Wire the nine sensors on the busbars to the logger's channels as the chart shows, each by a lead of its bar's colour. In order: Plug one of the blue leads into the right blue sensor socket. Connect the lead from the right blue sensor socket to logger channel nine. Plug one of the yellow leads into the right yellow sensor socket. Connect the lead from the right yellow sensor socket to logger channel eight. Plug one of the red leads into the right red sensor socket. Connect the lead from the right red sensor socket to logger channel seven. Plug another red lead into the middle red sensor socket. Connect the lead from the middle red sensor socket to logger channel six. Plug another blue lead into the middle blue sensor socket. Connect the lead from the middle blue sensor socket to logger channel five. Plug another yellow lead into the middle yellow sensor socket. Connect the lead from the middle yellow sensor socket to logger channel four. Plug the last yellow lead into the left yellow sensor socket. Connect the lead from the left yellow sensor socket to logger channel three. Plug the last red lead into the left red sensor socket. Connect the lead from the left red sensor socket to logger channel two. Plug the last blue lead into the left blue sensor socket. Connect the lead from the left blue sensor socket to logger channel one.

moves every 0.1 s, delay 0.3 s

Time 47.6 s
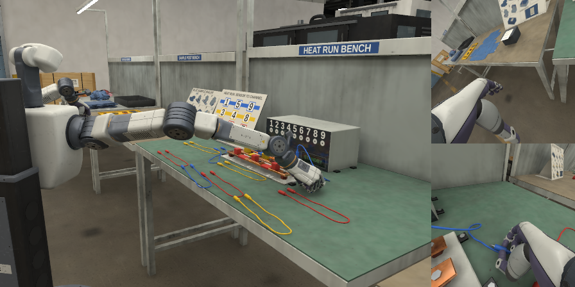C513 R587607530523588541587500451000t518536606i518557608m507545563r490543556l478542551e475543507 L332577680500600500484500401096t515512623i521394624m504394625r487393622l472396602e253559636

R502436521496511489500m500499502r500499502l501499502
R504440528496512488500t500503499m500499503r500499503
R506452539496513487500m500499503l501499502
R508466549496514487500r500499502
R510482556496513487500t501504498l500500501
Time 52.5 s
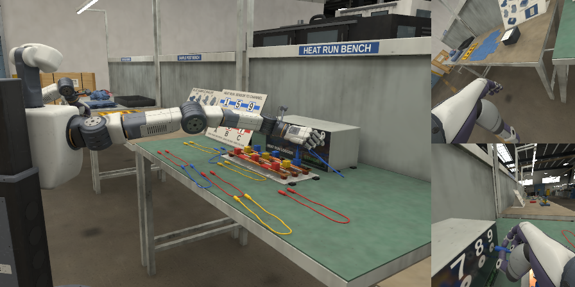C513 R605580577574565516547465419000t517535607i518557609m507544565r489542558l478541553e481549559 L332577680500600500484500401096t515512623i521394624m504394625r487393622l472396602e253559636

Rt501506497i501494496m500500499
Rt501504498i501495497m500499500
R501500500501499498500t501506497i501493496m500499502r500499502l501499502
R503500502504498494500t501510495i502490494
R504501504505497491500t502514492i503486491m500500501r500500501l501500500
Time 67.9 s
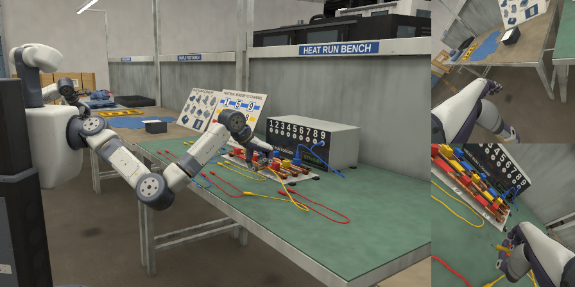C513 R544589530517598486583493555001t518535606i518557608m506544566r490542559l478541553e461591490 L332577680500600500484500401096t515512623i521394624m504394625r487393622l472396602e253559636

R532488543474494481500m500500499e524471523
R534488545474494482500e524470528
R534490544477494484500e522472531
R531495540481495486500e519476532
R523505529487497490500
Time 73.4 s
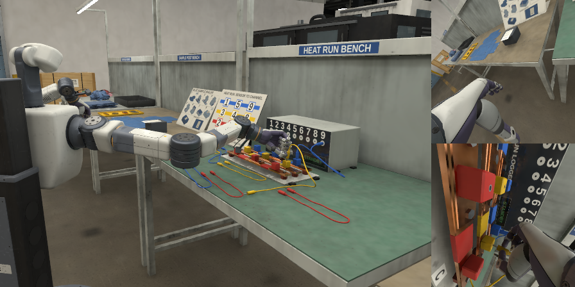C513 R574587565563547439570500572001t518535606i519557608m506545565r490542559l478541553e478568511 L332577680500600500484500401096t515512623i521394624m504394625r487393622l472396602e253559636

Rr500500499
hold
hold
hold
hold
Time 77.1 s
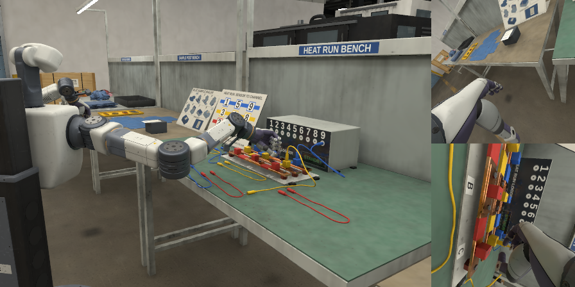C513 R561587559571560463540508591007t517531607i518562608m507544570r490541562l478540556e469573493 L332577680500600500484500401096t515512623i521394624m504394625r487393622l472396602e253559636

R484503464501478526500r500500502l500500502e501497501
R485503464501478526500m500500501r500500502e508493509
R485503464501478526500m500500501
R485504464501478526500
R484505463501479525500
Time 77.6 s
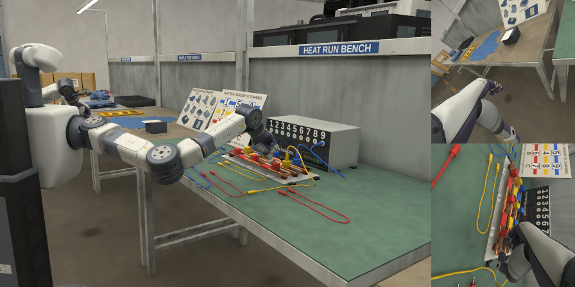C513 R552589540547587488497516599007t517532606i518563608m506543573r490541565l479539559e466572489 L332576680500600500484500401096t515512623i521394624m504394625r487393622l472396602e253559636

R484507463501481523500
R484509464500483521500
R487515473500487516500e514479526 Le500500501
R491520483500492511500
R495516490499496505500
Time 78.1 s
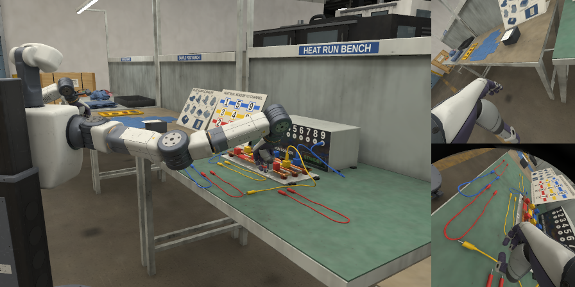C513 R543593521510599500458504591006t517532606i518563608m506543574r490541566l478539559e474562501 L332577680500600500484500401096t515512623i521394624m504394625r487393622l472396602e253559636

Re501497503
hold
hold
hold
hold
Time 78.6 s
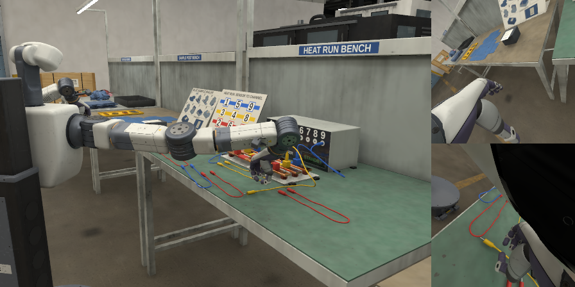C513 R540598517501600500451500587006t517532606i518563608m506543574r490540566l478539559e477559506 L332577680500600500484500401096t515512623i521394624m504394625r487393622l472396602e253559636

R494507500e493506483
R487514501e486512469
R485520500500500501500e484512471
R488520501e490511481
R493518502e494507489
R497514501e497507495
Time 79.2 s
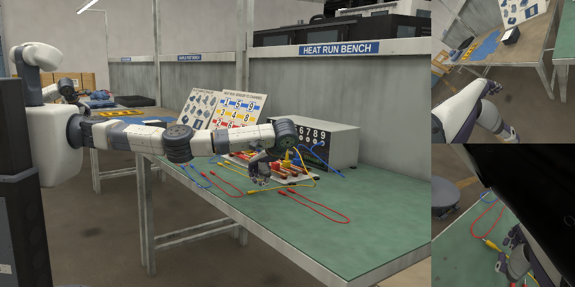C513 R537602517501600499451501587006t517532606i518563608m506543574r490541566l478539559e472562497 L332577680500600500484500401096t515512623i521394624m504394625r487393622l472396602e253560636

R499508499e499502498
Re501501500
R500501499
hold
hold
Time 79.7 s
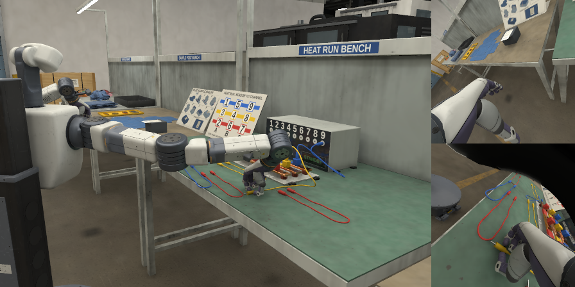C513 R534609517500600500451500587006t517532606i518562607m506543574r490541566l478539559e470565494 L332577680500600500484500401096t515512623i521394624m504394625r487393622l472396602e253560636

Rt500505500i500496501
hold
Ri500496500
Rt500499500i500499500
Rt501499499i501498499r500500499
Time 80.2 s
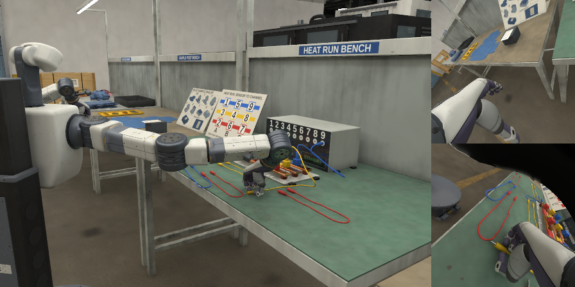C513 R534609517500600500451500587003t517534606i518561608m506543574r490541566l478539559e470565494 L332577680500600500484500401096t515512623i521394624m504394625r487393622l472396602e253559636

Rt501502498i501496498m500500497r500500497l501501498
Rt501504497i501495498
Rt500505498m500500497r500500497l501500497
Ri500496499m500500497r500500497l500500498
Rm500500497l500500498
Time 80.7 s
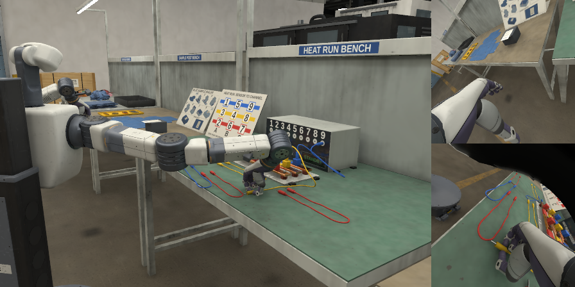C513 R534609517500600500451500587001t518535606i519558607m506543572r490541564l479539558e470565494 L332577680500600500484500401096t515512623i521394624m504394625r487393622l472396602e253559636

Rm500500497r500500497l500500498
R501499500t501505498m500500497l500501498
R501492500500503502500i501496499m500500497r500500497l500501498
R501485500501508503500
R501484499501514506500i501495498m500500497r499501498l500501498
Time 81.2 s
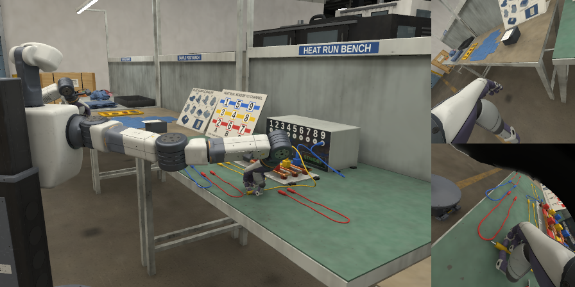C513 R534609517500600500451500587000t517535606i519558607m506543568r490540561l479540555e470565494 L332577680500600500484500401096t515512623i521394624m504394625r487393622l472396602e253559636

R501487498501519508500
R503490498501522509500
R504491497501523509500m500501499r500501499l500501499
R505493496502523509500
R505495495502522509500
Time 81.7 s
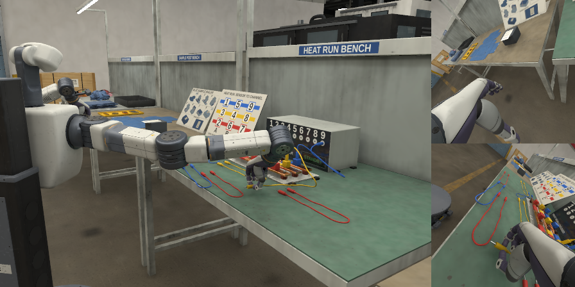C513 R534602517491600502471495596000t518535606i519557607m506543564r490541557l478541552e470563494 L332577680500600500484500401096t515512623i521394624m504394625r487393622l472396602e253559636

R506497494501522509500m500501500r500501499
R507498494501522508500
R507500494501523508500
R507502494502523509500
R506505495502522509500
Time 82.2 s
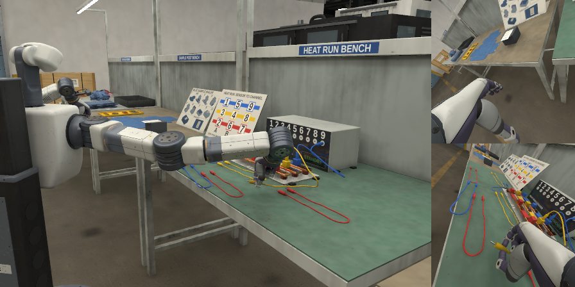C513 R537599515477597511512492599001t518535606i519557607m506545563r490542556l478542551e469564492 L332577680500600500484500401096t515512623i521394624m504394625r487393622l472396602e253559636

R505507495501522509500
R504509496501522508500e488507484
R503510496501521508500e486506484
R502511497501518507500
R501511498501515506500
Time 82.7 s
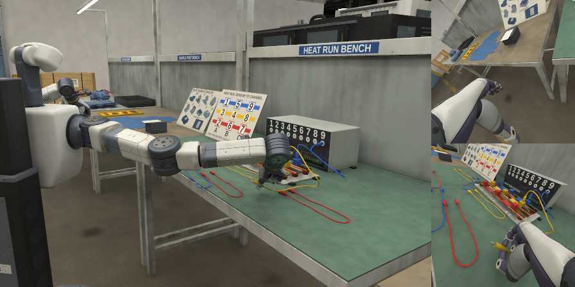C513 R540601513469592524551495586001t518535606i519557607m506545563r490543556l478542551e465567486 L332577680500600500484500401096t515512623i521394624m504394625r487393622l472396602e253560636

R500513499500509503500
R500514499
R500509500
hold
R500501500
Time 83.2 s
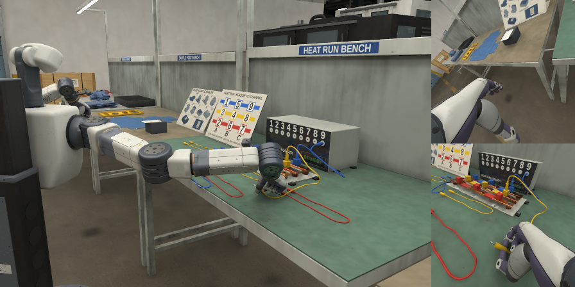C513 R540607512467588533571500570001t518535606i519557607m506545563r490543556l478542551e460571482 L332576680500600500484500401096t515512623i521394624m504394625r487393622l472396602e253560636

hold
hold
Rt500502499i500498499
Rt500500501i500499500
Rt500498500i500502500
Rt500497501i500503500
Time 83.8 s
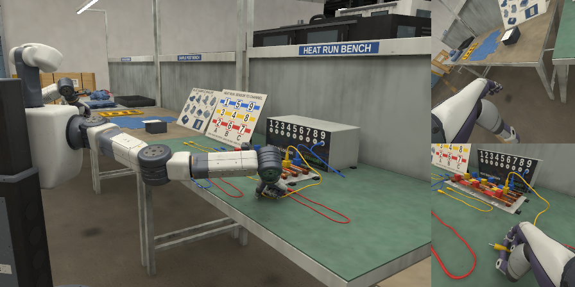C513 R540609512467589533571500570001t518536606i519557607m506545563r490543556l478542551e460571482 L332577680500600500484500401096t515512623i521394624m504394625r487393622l472396602e253560636

hold
Rt500498500
hold
Rt500498500i500501500
hold
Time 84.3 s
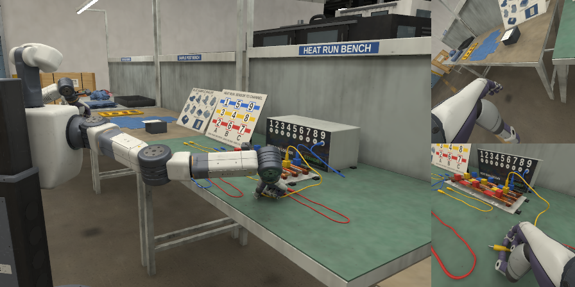C513 R540609512467589533571500570004t518533606i519560607m506545563r490543556l478542551e460571482 L332577680500600500484500401096t515512623i521394624m504394625r487393622l472396602e253560636

hold
hold
hold
R500500501501495500500t500503501i500496501m500498511r500498510l501497508
R500500501501489500500
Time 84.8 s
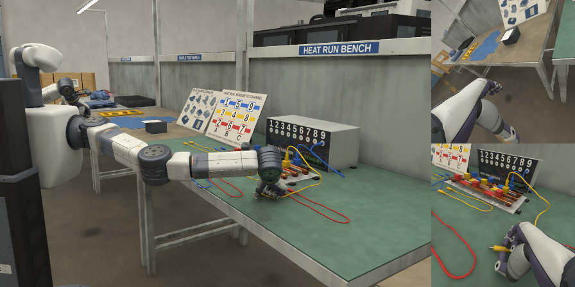C513 R540609512467589533571500570006t518532605i519560607m506545563r490543556l478542551e460571482 L332577680500600500484500401096t515512623i521394624m504394625r487393622l472396602e253560636

R501501501500486500500t499504501i500496501
R501501501499487500500t499500499i500499499m500501503
R501501500499491501500t500503498i501497498m500501499r500500499
Rt500505497i501494497m500500497r500500497l500500497
R500501500l501500497
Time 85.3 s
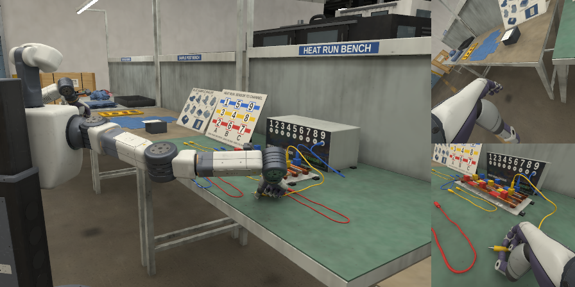C513 R540608512463588529560499580002t518534607i518558608m506543573r490541565l479539559e467569490 L332577680500600500484500401096t515512623i521394624m504394625r487393622l472396602e253560636

Rt500503499i500497499m500500497r500500497
Rt500502499m500500497r500500497l501501498
Rm500500497
Rt500503499r500501498l500501498
R501491500500501499500t500504499i501497499m500501498
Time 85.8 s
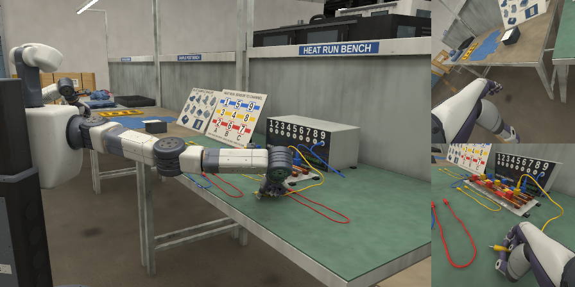C513 R540609512461588526556500583001t518534606i519557607m506543570r490540562l479539556e469568492 L332577680500600500484500401096t515512623i521394624m504394625r487393622l472396602e253560636

R501473501501504498500t500504498i501496498m500501498r500501498l500501498
R505458508501510497500t500503499i500498499
R512451519502518494500l500499500e482487475
R521456531503525491500i500497499m500500501r500500501l500499501e479492475
R525467538504528490500t500504498i501496498e481496479
